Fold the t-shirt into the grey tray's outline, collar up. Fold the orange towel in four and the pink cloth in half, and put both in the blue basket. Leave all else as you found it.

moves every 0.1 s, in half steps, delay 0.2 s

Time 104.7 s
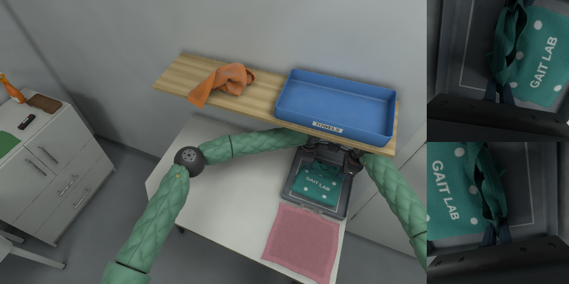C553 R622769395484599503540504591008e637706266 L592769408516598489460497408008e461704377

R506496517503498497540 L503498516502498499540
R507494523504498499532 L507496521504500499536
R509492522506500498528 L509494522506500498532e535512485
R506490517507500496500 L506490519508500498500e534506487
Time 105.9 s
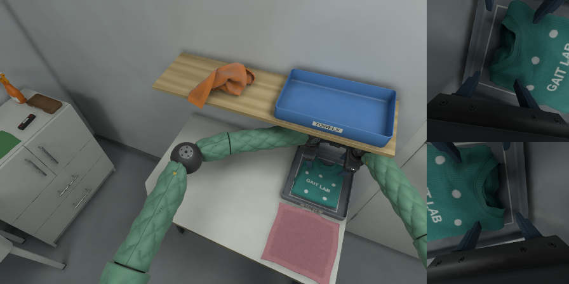C553 R625763403492597523537482591075e638704264 L595762415525596509462519409072e459698377

R498480501522500491500 L497478499522500491500
R497482499520500491500 L497482499522500491500
R497484497518500492500 L497486499518500492500
R497490497515500495500 L497490497513500494500
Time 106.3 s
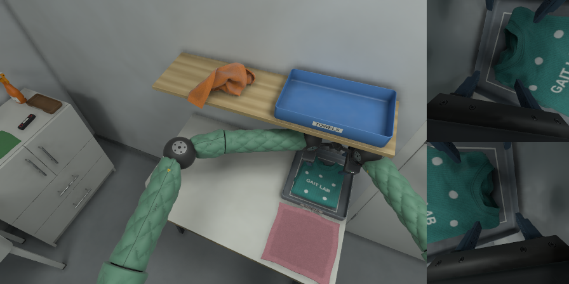C553 R625758403499592539535463586075e642703256 L595758416532591526465537414075e454691378

R497494499511500496500 L497492497509500495500
L497496497506500498500
R496496499
hold
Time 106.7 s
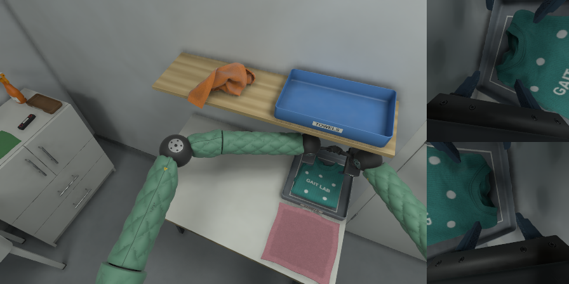C553 R625757403503587549533453582075e644704251 L595757415535587535466547418075e451688378

hold
R489494478502502499500 L488496483502500499500e504504499
R480494456504502499500 L477494461504500499500e492492501
R470492432506502498500e516502453 L466490440508498498500e480484502
R460490416506502500500e520502439 L456488424511498496500e473480502
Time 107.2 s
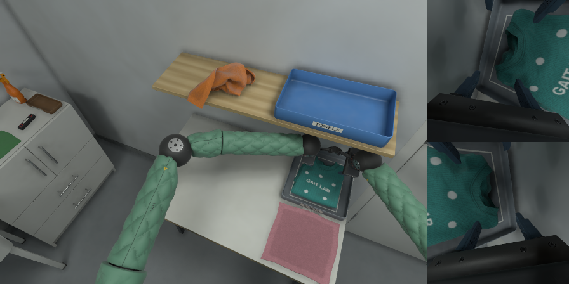C553 R624757402503587549534453582075e645704249 L594757414535587536466547419075e450686378

R457488411e518506438 L449490420512498498500e471476501
R457490413503500501500e516508440 L448490422512498498500e477476499
R458490415501500504500e515508441 L444492424512498498500e479476499
R460490414500498506500e512510439 L439492423515498500500e478474497
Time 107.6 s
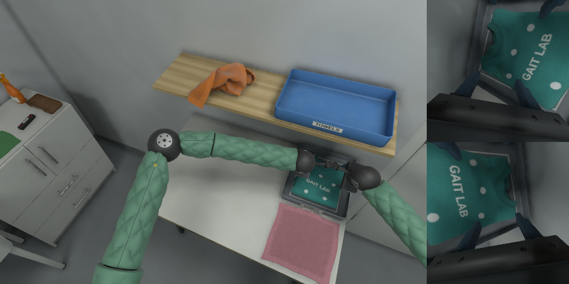C553 R617756384504585553535449579075e649703233 L585755398537583543469555422075e442678379

R461486418497496511500e509510443 L434486427517496501500e482474495
R462484422496496514496e508510447 L429486435518496503500e483472493
R463484424495494518500e506508448 L422484439520496502500e482468491
R461484424494494521494 L417486445520494504500
